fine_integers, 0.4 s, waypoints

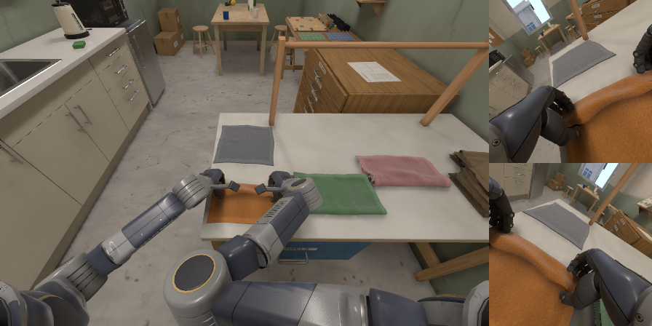R 500 -100 828, 10 15 -98, 100 0 10, 42, tips 15 18 124, 21 75 125, 4 75 125, -12 76 121, -27 78 109. L 511 86 828, 10 -15 -98, -99 0 -10, 36, tips 15 -21 124, 21 -72 125, 4 -72 125, -13 -73 122, -28 -75 109. Base. Head 0 48. Camera 112 1 1419, 67 0 -74, 0 -100 0
50045,-9985,82758,-21797,-21899,-2764,4181,1494,1843,12416,2080,7528,12531,389,7521,12516,-1246,7591,12146,-2722,7814,10901,51052,8639,82765,21729,-21997,2799,3574,1468,-2130,12414,2065,-7219,12548,440,-7188,12489,-1276,-7264,12175,-2774,-7491,10915,0,0,0,1,8376

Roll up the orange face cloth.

50025,-9723,83952,-21443,-21608,-1899,2653,1616,3343,12196,2078,6709,12415,392,7012,12399,-1246,6858,12148,-2730,7071,10904,51059,8637,82760,21728,-21997,2798,3586,1472,-2096,12432,2073,-7239,12462,438,-7154,12490,-1274,-7250,12147,-2772,-7523,10914,3,-11,1,12,8382
